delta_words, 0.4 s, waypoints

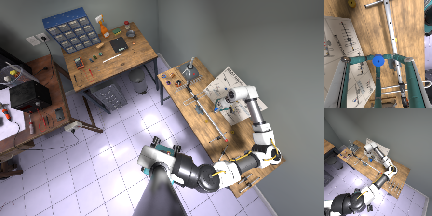R 454 908 336, 3 100 2, -96 3 28, 31, tips 0 -20 199, 20 12 199, -20 12 199. Base. Camera 1035, -1 93 36, 100 1 0

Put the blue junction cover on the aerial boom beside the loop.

R left 113 up 27 away 108 tipaway 0 close 15t500515495i479487492m522488492 B500500500
